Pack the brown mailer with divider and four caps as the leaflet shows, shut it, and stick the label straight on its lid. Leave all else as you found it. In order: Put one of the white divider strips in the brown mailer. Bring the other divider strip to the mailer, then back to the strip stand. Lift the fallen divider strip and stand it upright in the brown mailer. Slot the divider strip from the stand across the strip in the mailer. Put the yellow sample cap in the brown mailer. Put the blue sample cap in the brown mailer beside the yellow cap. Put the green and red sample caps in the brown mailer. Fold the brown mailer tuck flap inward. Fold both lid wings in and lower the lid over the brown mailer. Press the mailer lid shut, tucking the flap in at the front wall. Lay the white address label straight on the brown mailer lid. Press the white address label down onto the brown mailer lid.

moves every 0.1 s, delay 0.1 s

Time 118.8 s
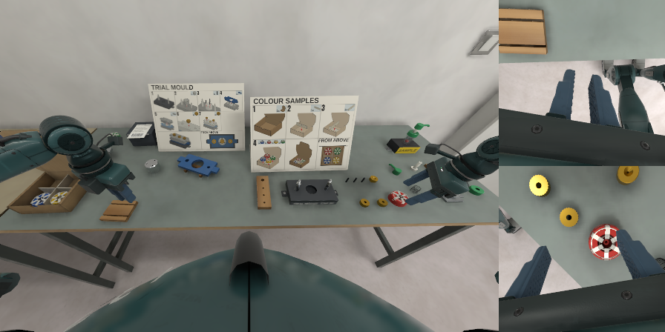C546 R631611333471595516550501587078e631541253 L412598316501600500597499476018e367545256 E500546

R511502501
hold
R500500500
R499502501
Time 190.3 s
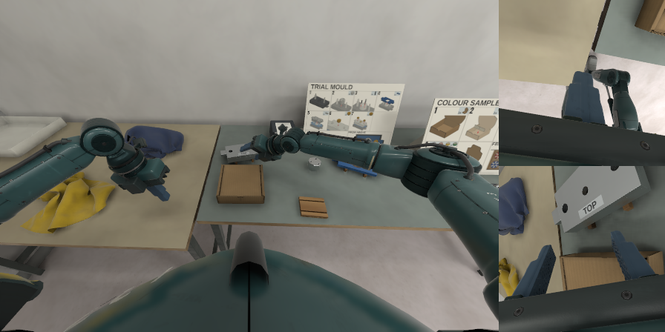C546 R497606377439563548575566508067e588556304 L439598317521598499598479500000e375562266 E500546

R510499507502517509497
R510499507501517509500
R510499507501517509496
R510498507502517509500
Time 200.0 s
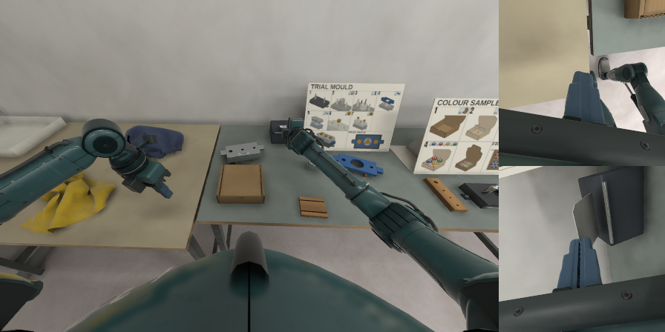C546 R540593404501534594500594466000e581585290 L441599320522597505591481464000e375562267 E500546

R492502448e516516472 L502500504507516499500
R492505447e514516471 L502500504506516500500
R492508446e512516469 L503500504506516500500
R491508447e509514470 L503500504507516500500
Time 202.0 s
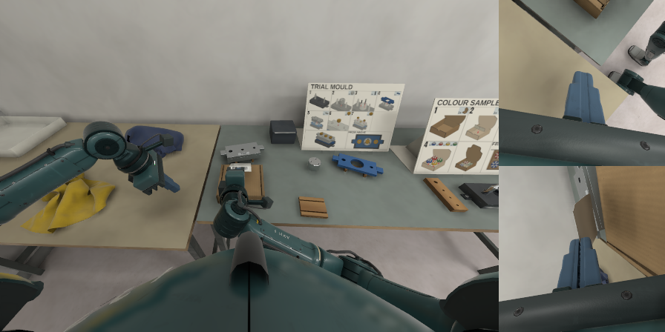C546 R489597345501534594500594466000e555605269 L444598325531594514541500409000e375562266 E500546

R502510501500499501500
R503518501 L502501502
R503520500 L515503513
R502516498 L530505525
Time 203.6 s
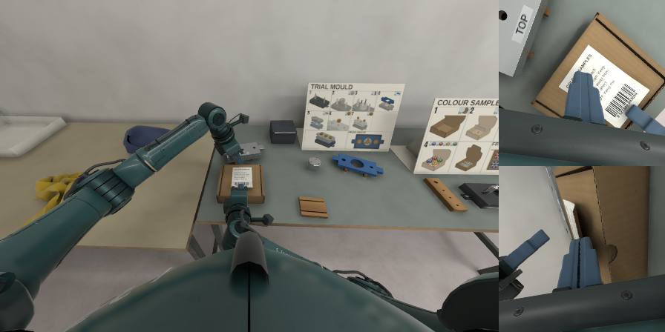C546 R491614342500534594499594466000e558609259 L492606364531594514542500409000e421570303 E500546

hold
hold
R499500500 L500510501
R499500500500501500500 L500519501
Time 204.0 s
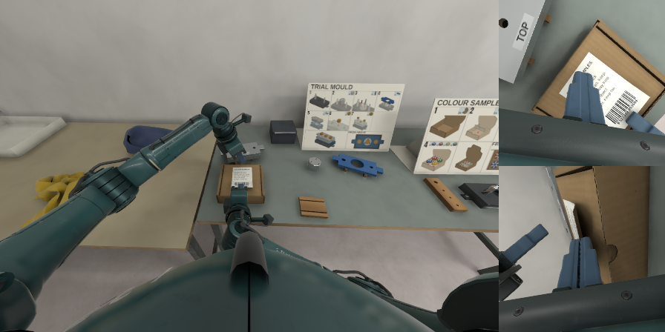C546 R491614342500534594499594466000e559609260 L492606365531594515542500409000e423569304 E500546

R498500500 L500524500
R499500500500501500500 L499521499
R499500500500501500500 L500513500
R500500500
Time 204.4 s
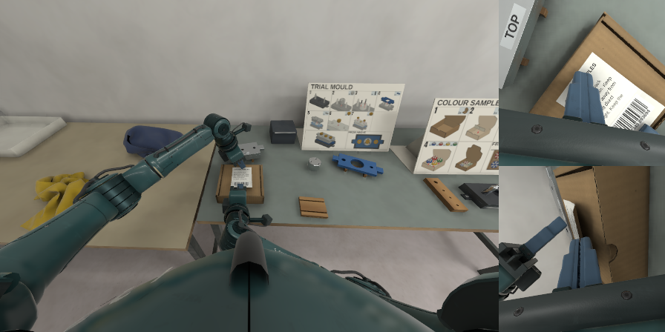C546 R490614342501534594499594466000e557609260 L492615365531594515542500409000e424573302 E500546

L500500500
hold
hold
L500502500
L500503500
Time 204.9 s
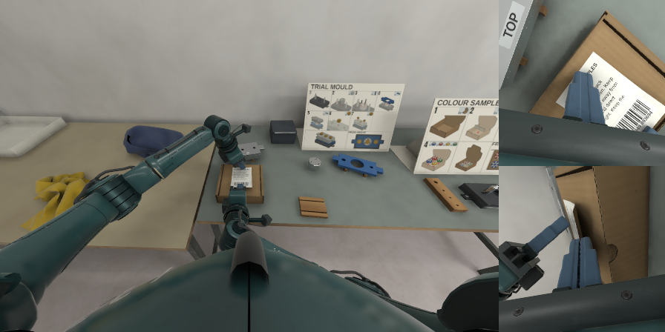C546 R490614342502534594499594466000e557609259 L492616365531594515542500409000e424573302 E500546

L500504500
L500504500
L500505500
hold
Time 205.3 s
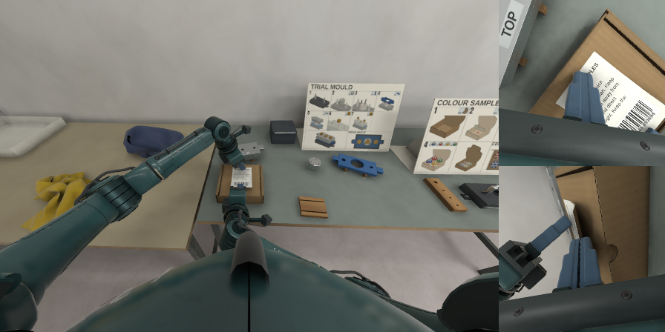C546 R490614342502534594499594466001e557609260 L492617365532594515542500409000e424574302 E500546

hold
R500499500500500500507
R500498500500500500512 L500505500
hold
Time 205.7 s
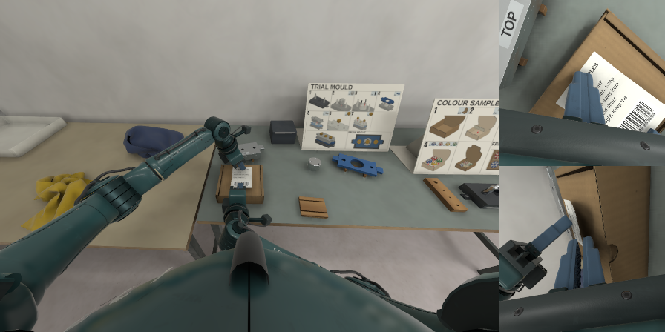C546 R490613342502534594499594466009e557609260 L492617365532594515542500409000e424574302 E500546

R500498500 L500504500
R500498495
R500499489
R501499485
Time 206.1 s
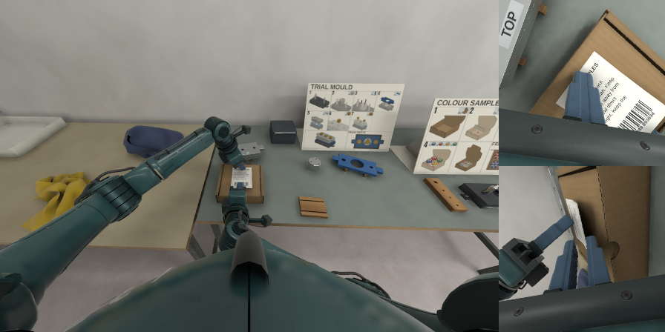C546 R490613340502534594499594466013e557609259 L492617365532594515542500409000e424574302 E500546

R501499483
R502498484
R505497484500500500510e507502493
R516490485e516501493
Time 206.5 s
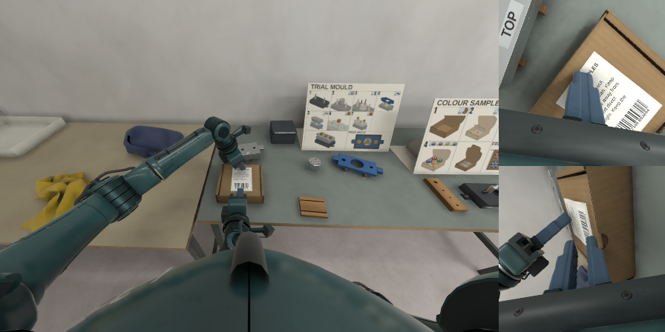C546 R491612334502534594499594466013e558610255 L492617365532594515542500409000e424574302 E500546

R528483485500500500518e524500491
R536477486e530498490
R539475488500500500509e532496492
R540474489e532494492
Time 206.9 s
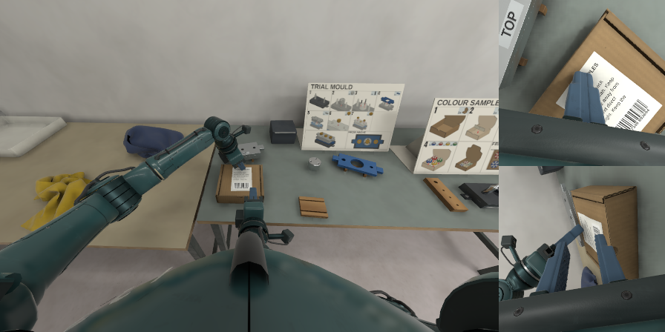C546 R503604326501534594499594466035e568610251 L492617365532594515542500409000e424574302 E500546

R537476490e530493493 L500505500
R523485494500501500500e518495496
R509495498 L500504500
hold
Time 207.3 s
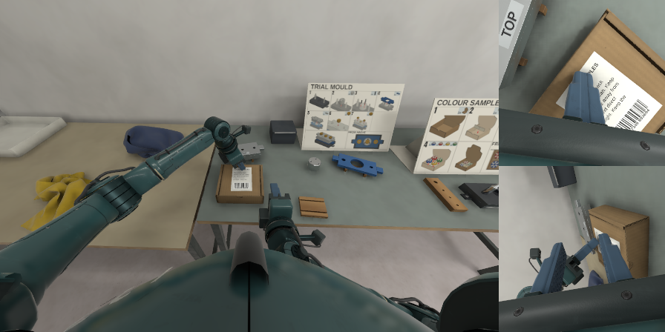C546 R515596323501534594499594466040e580608249 L492617365532594515542501409000e424574302 E500546

L500505500
hold
hold
L500504500
R500501501
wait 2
R500500501
hold
L500498500
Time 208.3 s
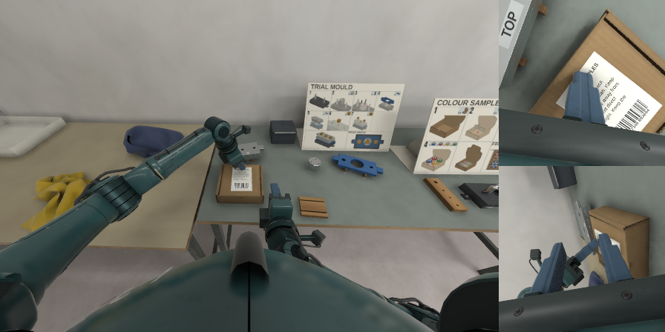C546 R516596323502534594499594466040e580608248 L492617365532594515542500409000e424574302 E500546

L500495499
L500493494
L500495485
L500498479
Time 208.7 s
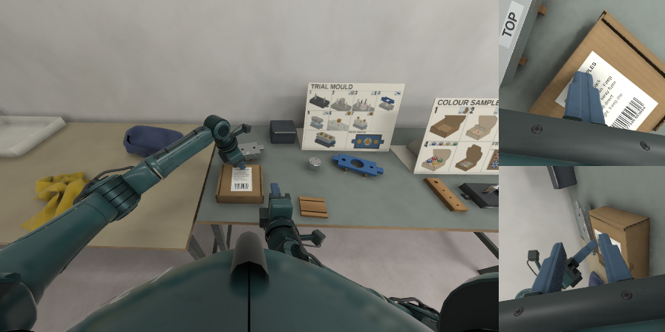C546 R516596323502534594499594466040e580608248 L492615364531594515542500409000e423573301 E500546

L500500477
L500504481
L500508491
L500508497
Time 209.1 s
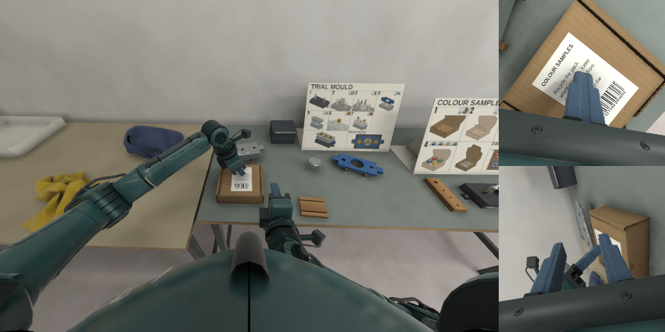C546 R516596323502534594499594466040e580608248 L492615355531594515542500409000e419576298 E500546

hold
hold
hold
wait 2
L501500501
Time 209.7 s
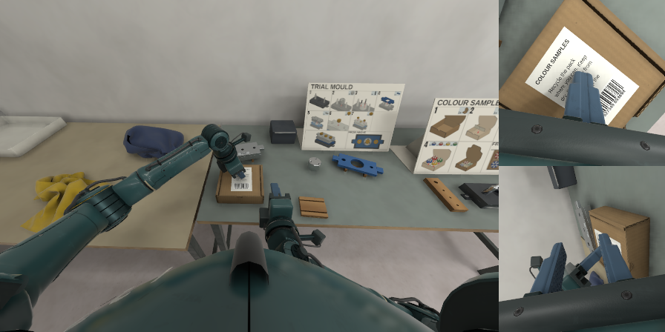C546 R516596323502534594499594466040e580608248 L492617354531594515542500409000e418577297 E500546

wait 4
L500502500
L500504500
L500505500
hold
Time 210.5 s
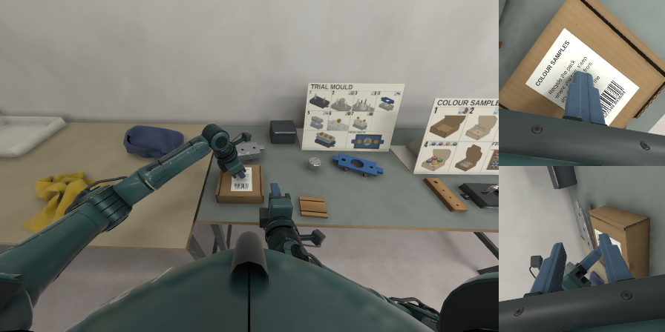C546 R516596323502534594499594466040e580608248 L493617355532594515542500409000e419577298 E500546

hold
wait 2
L500497500
L500494497
L500493489
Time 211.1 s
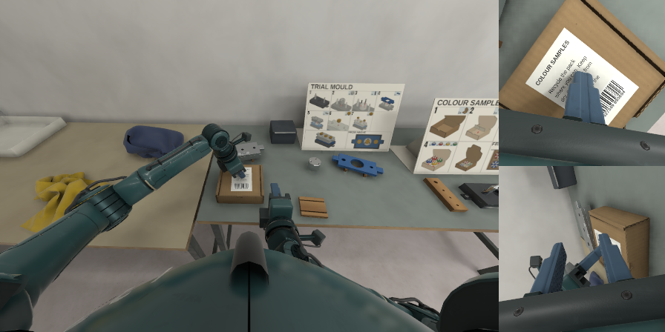C546 R516596323502534594499594466040e580608248 L492617354531594515542500409000e419577298 E500546

L499496480
L500500477
L500503479
L500506487
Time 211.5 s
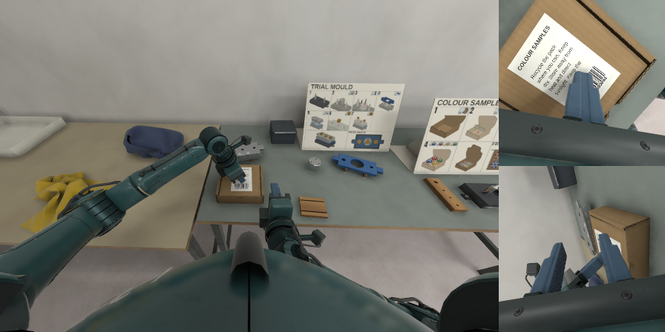C546 R516596323502534594499594466040e580608248 L493615346532594515542500409000e416578295 E500546

L499508494
L500506498
hold
hold
